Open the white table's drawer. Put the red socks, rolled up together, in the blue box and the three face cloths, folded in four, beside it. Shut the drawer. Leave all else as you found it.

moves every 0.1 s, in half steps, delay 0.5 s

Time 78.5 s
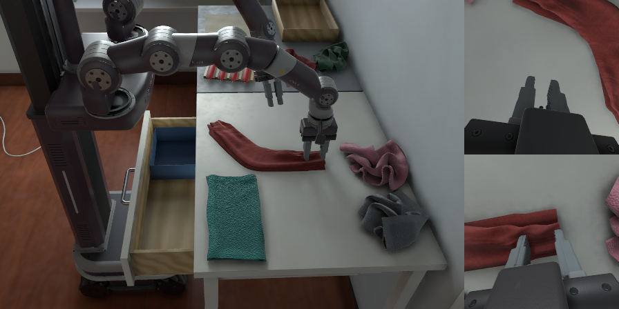C543 R565718484505600500600495506038e500628482 L538702528521585451404510475021e481601564

R498500500
R498502500
R498504500
R498504501
hold
R498504500500500500492
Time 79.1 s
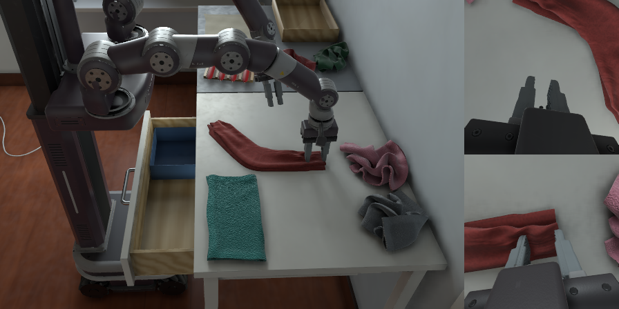C543 R565719484506600500600494506038e500629481 L538702528521585451404510475021e481601564

hold
hold
R496504501
R496506501500500500494
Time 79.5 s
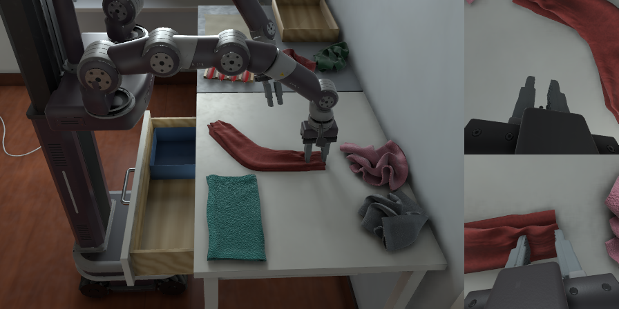C543 R565720484506600500600494506038e500630481 L538702528521585451404510475021e481601564

hold
R498504500500500500494
hold
R498506500500500498493
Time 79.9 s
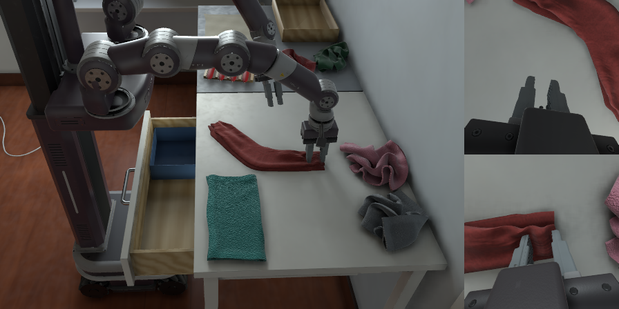C543 R565720484505600500600495506030e500630481 L538702528521585451404510475021e481601564

hold
R496504501500500500495
hold
R498506501498500500497
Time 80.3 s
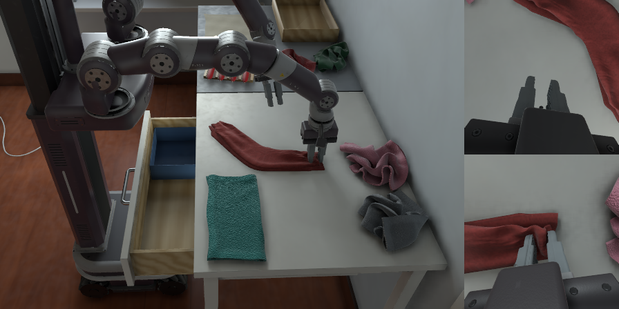C543 R565720483505600500600495506019e501631481 L538702528521585451404510475021e481601564

hold
hold
hold
hold
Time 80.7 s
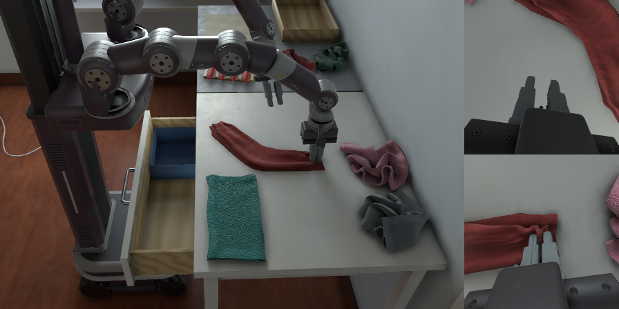C543 R565720484506600501600494506007e500630481 L538702528521585451404510475021e481601564

R496504499500500500490
hold
hold
hold
R498506501
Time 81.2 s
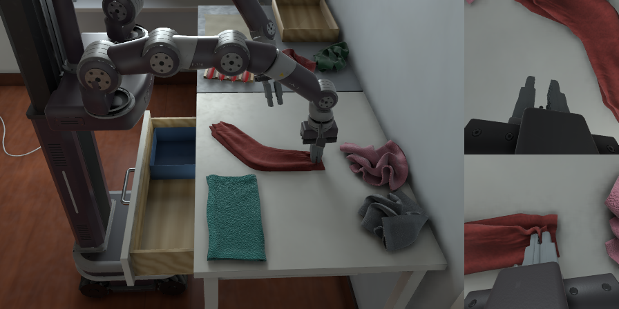C543 R565720484506600500600494506004e500630481 L538702528521585451404510475021e481601564

hold
R496504501
hold
hold
R498498500
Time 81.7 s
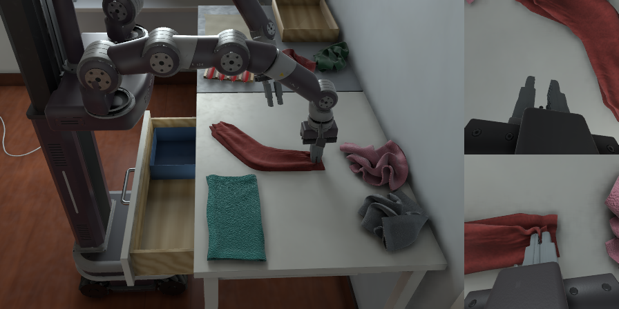C543 R565720483506600500600494506003e500630481 L538702528521585451404510475021e481601564

hold
hold
hold
hold
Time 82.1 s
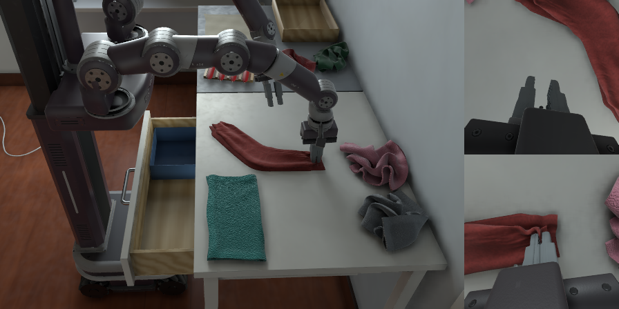C543 R565720484506600500600494506003e500630481 L538702528521585451404510475021e481601564

R498498500
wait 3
R498502501500500500515 L497498503502504500503
R496504501502502500537 L496496507502508500507
R495494503501502502500 L495496513504510501500
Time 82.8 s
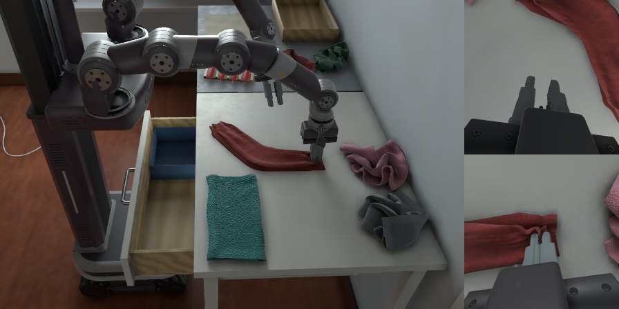C543 R566720483506600500600494506003e500630481 L538702528521585451404510475021e481601564

R493480502 L496496517504514499507
R485456504500504500500 L495496519504516499500
R475436508500508500500 L493494519506518501506
R459446515500518502500 L491494518506518501500
R446466520500526502500 L493496521506518501506
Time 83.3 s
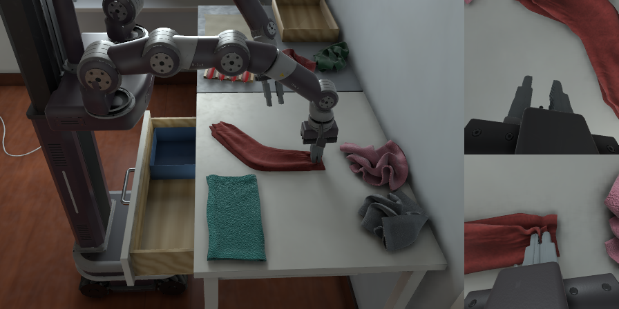C543 R565720483506600500600494505003e500630481 L538702528520585451403509478028e481601564

R434476525501528502500 L495496521506518501500
R422480533501530502500 L495496521506518499507
R413484536501530502500 L495494519506516499500
R408486539501530502500 L493494519506516501506
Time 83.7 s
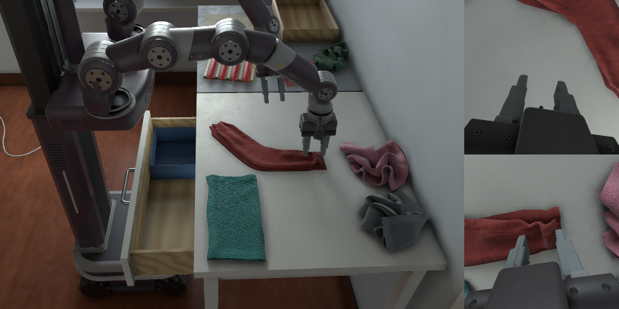C543 R563712484505600500600495502040e498621482 L537701532514587453401510490041e482600566

R408488539501530502500 L493496521506518501500
R410492540501530502500 L495496521506518499507
R414496541500528502500 L495494519506518499500
R416498541500528502500 L493494519506518501506
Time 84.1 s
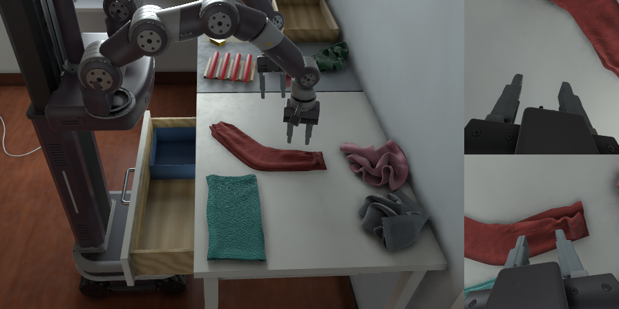C543 R549706490505600500598495481040e491606485 L536701537507589455401509504054e483601568

R413502545500528502500 L495496521504518501500
R410506548498530501500 L495496521504518501506
R407508552498530501500 L495496521506516501500
R410512550498528501500 L495494521506516499507
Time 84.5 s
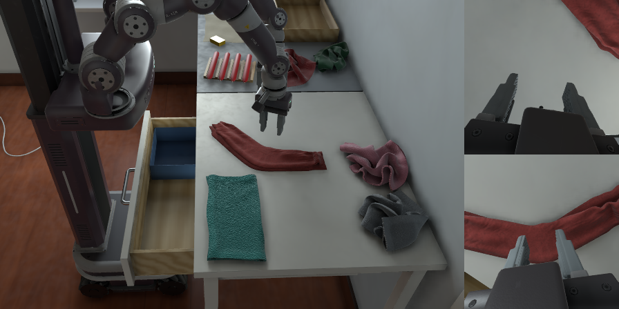C543 R530704498504600500592496460040e482594490 L535700541501591459402508517067e483601569

R419516546498528500500 L495494519506518499500
R431518539498528500500 L495494519506518501505
R450522527498526500500 L498496518506516501500
R469524517500524500500 L496496516506516499503
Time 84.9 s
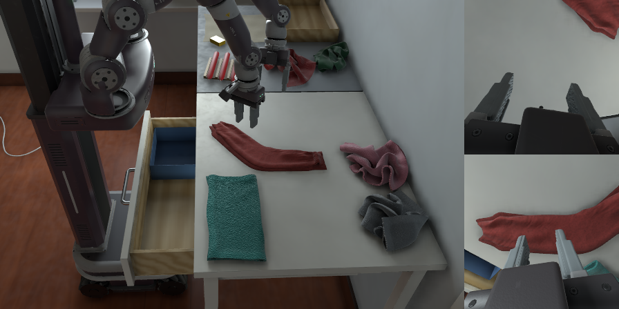C543 R511704508504600498581495441040e473588497 L535699546494593463405507531079e484602571

R484528508500514500500 L493498513504512499500
R493530502 L492500508502508499500
R496518499 L495500505502504499500
R498504500
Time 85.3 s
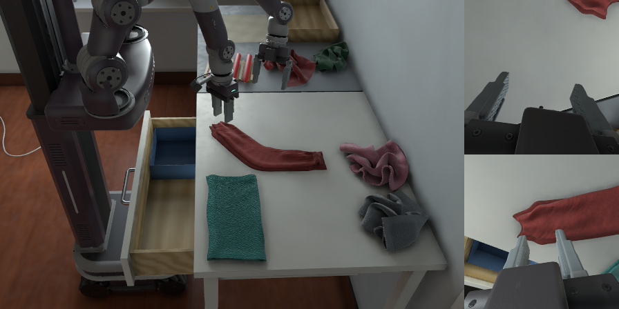C543 R494708518504600495567494426040e466587505 L534698551489594468410504543091e485602571

hold
R498498500500502500500
hold
hold
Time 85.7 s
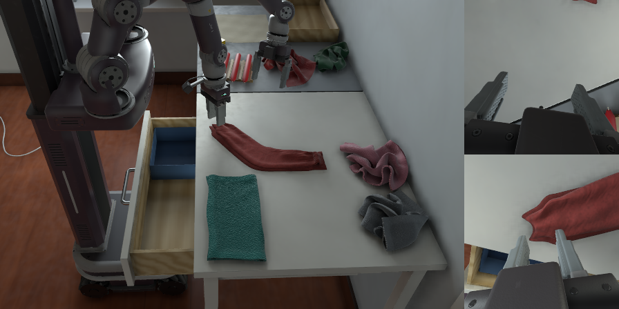C543 R490714520504600494558493419040e467591509 L533698554487595472415503552094e485602572

hold
hold
R499500498
hold
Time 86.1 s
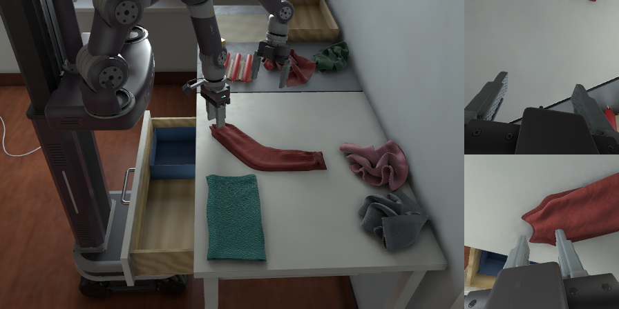C543 R490715520504600494557493418040e467592509 L533698554487595473415503552094e485602572

hold
R505506503500498500500
R508514508
R507518506
R501516502
R498510500502500499500
hold
